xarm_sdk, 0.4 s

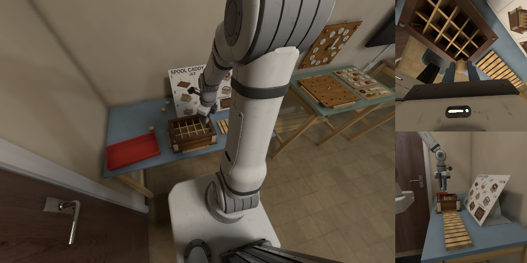R 426 -28 171, 1 0 -100, 72 -70 0, 28. Base. Camera -8 132 738, 54 -15 -83, -26 -97 0
arm.set_servo_cartesian([426.1, -27.8, 171.0, 179.9, -0.3, 45.9])
arm.set_gripper_position(219)
base.move(0.0, 0.0, 0.0)

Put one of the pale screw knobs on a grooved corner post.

arm.set_servo_cartesian([389.9, -63.7, 163.7, 179.9, 0.1, 45.9])
arm.set_gripper_position(0)
base.move(-0.1, 0.0, 0.0)
